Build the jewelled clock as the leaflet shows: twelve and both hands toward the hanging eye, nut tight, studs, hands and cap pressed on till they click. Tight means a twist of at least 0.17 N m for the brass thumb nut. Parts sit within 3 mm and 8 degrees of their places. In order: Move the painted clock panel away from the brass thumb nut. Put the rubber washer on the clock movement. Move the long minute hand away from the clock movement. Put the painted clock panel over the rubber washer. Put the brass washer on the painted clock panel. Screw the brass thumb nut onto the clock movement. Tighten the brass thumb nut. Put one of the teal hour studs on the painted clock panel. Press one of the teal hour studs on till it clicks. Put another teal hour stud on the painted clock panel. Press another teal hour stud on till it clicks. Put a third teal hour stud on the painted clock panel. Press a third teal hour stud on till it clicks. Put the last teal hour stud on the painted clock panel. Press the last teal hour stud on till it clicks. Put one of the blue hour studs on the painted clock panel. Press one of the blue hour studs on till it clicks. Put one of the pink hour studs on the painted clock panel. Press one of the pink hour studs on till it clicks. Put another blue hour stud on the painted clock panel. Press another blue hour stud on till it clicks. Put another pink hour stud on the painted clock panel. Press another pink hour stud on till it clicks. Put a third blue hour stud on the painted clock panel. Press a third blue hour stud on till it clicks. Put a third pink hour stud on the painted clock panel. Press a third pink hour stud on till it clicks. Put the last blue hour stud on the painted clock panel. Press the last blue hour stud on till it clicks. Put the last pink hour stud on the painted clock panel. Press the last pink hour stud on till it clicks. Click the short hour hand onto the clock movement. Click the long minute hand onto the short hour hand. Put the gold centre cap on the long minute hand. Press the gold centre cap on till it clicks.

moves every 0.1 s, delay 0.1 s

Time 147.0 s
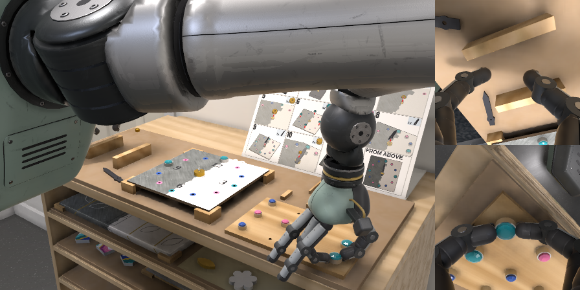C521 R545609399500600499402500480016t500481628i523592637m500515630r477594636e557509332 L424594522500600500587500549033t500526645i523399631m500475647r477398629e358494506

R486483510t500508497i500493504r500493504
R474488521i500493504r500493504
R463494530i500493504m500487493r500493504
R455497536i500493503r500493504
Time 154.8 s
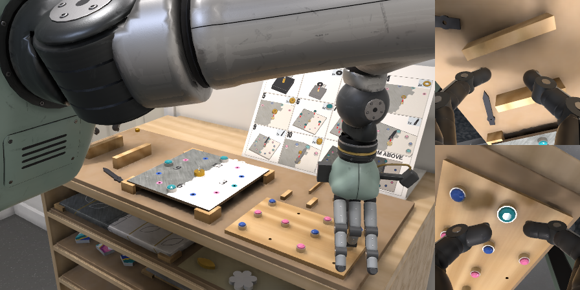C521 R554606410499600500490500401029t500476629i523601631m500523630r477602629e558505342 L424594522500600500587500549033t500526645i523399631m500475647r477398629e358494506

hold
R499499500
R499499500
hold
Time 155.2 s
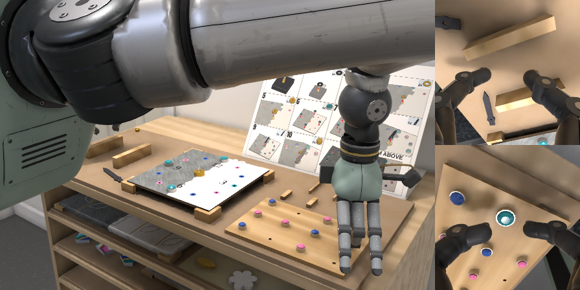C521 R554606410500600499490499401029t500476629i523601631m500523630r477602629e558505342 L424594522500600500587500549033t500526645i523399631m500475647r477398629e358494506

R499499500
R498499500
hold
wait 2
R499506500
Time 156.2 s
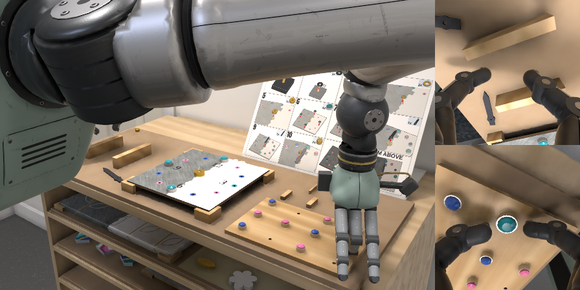C521 R554611410500600499490499401029t500476629i523601631m500523630r477602629e559508344 L424594522500600500587500549033t500526645i523399631m500475647r477398629e358494506

hold
R499501499
Rt500500501
Rt500501501m500499501
R499501499500501500500t500504501m500496501
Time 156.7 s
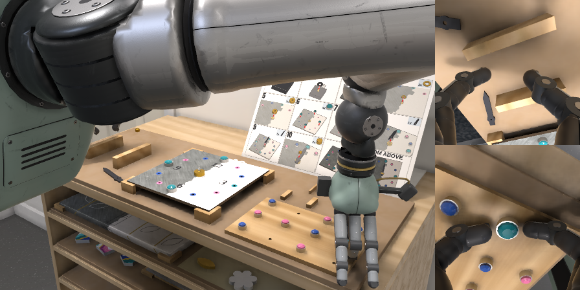C521 R553612410500600499490499401029t500476628i523601631m500522630r477602629e559508344 L424594522500600500587500549033t500526645i523399631m500475647r477398629e358494506

Ri500502498
Rt500504500m500496500
Rt500504500m500495500
Ri500502498
Rt500503500m500495500
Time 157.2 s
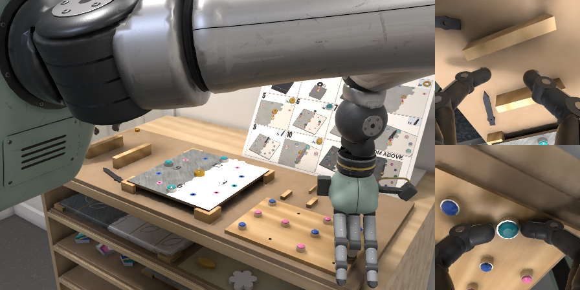C521 R553612410500600500489500401021t500479629i523601631m500518630r477602629e559508344 L424594522500600500587500549033t500526645i523399631m500475647r477398629e358494506

Rt500503500m500501500
Rt500504500
Rt500501499i500502498m500497499r500500501
R499501498t500503498i500499500m500490496r500496503
R499497497t500506496i500496503m500485493r500494505
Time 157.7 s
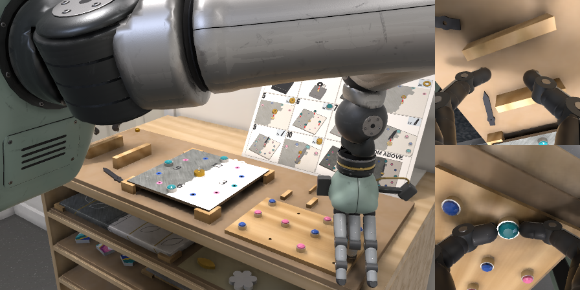C521 R553612410500600500489500401019t500481628i523600632m500518630r477603629e559508344 L424594522500600500587500549033t500526645i523399631m500475647r477398629e358494506

R499491498i500494504r500491507
R499482500t500508496i500495503m500487494r500494504
R497476502500497500500i500498502r500497502
R488478512500486500500
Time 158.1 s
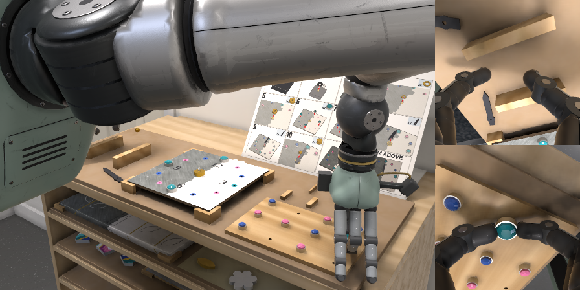C521 R553607410500600500490500401016t500481628i523589640m500515629r477589640e558506343 L424594522500600500587500549033t500526645i523399631m500475647r477398629e358494506

R477485524500475500500i500501499r500502499
R469492534499467500500
R466497537499463500500i500498501r500502499e499486550
R465499539500461500500i500496502e496487552
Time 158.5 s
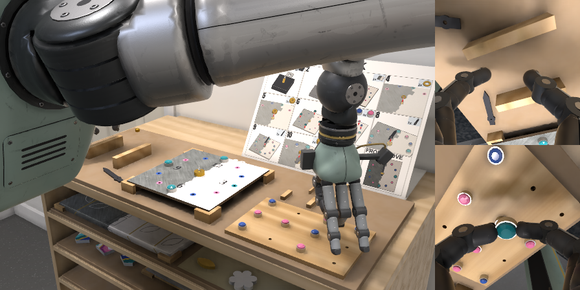C521 R543602421500600499529499404016t500481628i523589640m500515630r477589640e558501359 L424594522500600500587500549033t500526645i523399631m500475647r477398629e358494506

R465499538501461501500e492490551
R464499538501461501500i500495503
R465499538501461500500i500495502
R465499538501462500500
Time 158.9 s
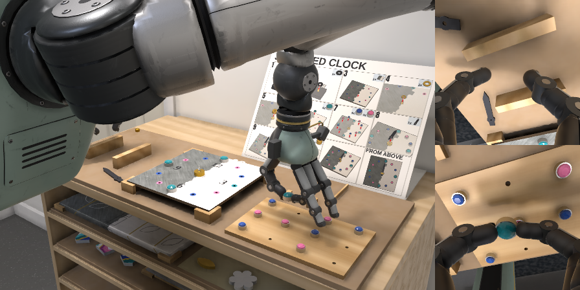C521 R528602438500600499578499437016t500481628i523584643m500515630r477589640e554497381 L424594522500600500587500549033t500526645i523399631m500475647r477398629e358494506

R465499538500461501500
R467500537500462501500i500497501
R468501536501464500500e475494543
R476505526501473500500
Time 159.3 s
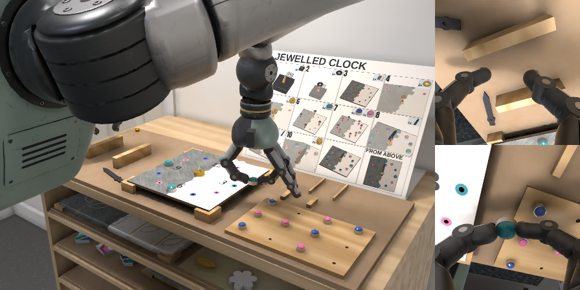C521 R513602455499600498600500491016t500481628i523579644m500515630r477589640e544495401 L424594522500600500587500549033t500526645i523399631m500475647r477398629e358494506

R484508516501483500500
R493507506501492500500
hold
R501500498
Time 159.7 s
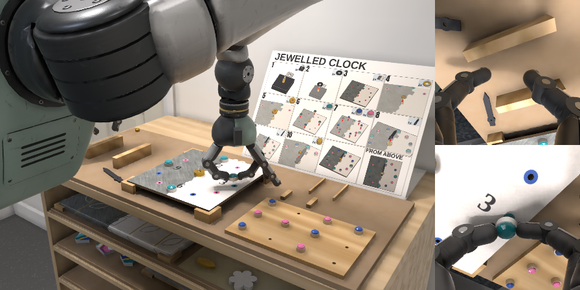C521 R507605462500600499599500514016t500481628i523578645m500515630r477589640e540495406 L424594522500600500587500549033t500526645i523399631m500475647r477398629e358494506

hold
hold
hold
hold
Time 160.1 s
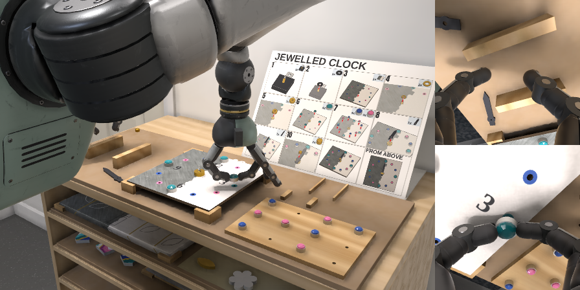C521 R507605462500600499599500514016t500481628i523578645m500515630r477589640e540496406 L424594522500600500587500549033t500526645i523399631m500475647r477398629e358494506

R501499498
hold
hold
hold
R501503498
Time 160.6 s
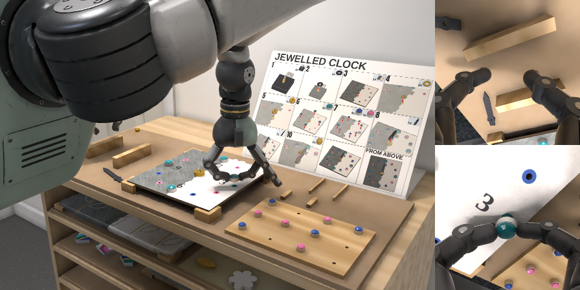C521 R507605462500600499599500514016t500481628i523578645m500515630r477589640e540495406 L424594522500600500587500549033t500526645i523399631m500475647r477398629e358494506

R501506498
R501507498501499500500
R500505499
R500503499
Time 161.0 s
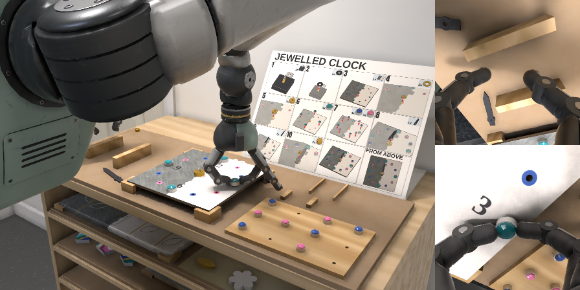C521 R507607461500600500599500514016t500482628i523578645m500515629r477589640e541497406 L424594522500600500587500549033t500526645i523399631m500475647r477398629e358494506

hold
hold
hold
R499500499
